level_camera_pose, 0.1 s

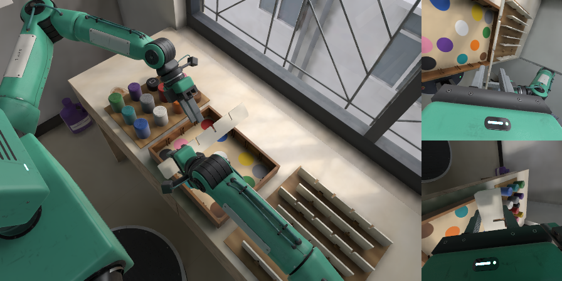R -85 730 384, -49 71 51, -48 -71 52, 49. L -29 677 504, 48 71 -52, 49 -71 -51, 33. Base. Camera 935, 2 85 53, 100 -2 0
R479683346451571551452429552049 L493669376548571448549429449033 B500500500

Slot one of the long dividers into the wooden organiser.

R479683346451571551452429552039 L494671375548570448549429449033
